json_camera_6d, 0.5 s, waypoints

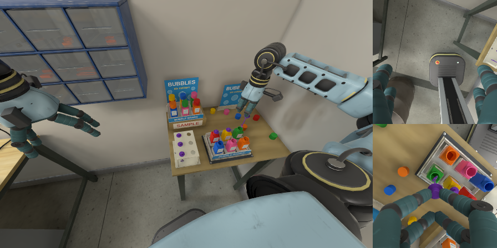R 251 -56 538, 1 66 76, -68 56 -48, 8, tips 19 -11 131, 19 13 131, -19 6 130, -19 -6 130. L -306 33 315, 0 66 76, 89 -34 30, 112, tips 19 66 131, 19 -66 131, -19 -66 131, -19 66 131. Base. Camera 576, 0 -65 -76
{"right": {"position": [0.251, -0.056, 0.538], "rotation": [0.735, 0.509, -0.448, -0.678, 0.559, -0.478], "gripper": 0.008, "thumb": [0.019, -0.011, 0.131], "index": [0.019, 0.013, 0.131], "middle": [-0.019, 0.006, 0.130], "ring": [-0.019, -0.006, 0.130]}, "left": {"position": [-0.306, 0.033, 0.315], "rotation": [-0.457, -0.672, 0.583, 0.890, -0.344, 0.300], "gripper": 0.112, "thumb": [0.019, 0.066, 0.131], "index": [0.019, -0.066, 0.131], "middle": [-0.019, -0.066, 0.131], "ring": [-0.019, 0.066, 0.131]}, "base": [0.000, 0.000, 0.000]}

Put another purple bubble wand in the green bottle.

{"right": {"position": [0.251, -0.032, 0.566], "rotation": [0.735, 0.509, -0.448, -0.678, 0.559, -0.478], "gripper": 0.000, "thumb": [0.019, -0.003, 0.127], "index": [0.020, -0.001, 0.125], "middle": [-0.019, -0.005, 0.125], "ring": [-0.019, 0.005, 0.125]}, "left": {"position": [-0.307, 0.033, 0.315], "rotation": [-0.457, -0.673, 0.582, 0.890, -0.345, 0.299], "gripper": 0.112, "thumb": [0.019, 0.066, 0.131], "index": [0.019, -0.066, 0.131], "middle": [-0.019, -0.066, 0.131], "ring": [-0.019, 0.066, 0.131]}, "base": [0.000, 0.000, -0.001]}
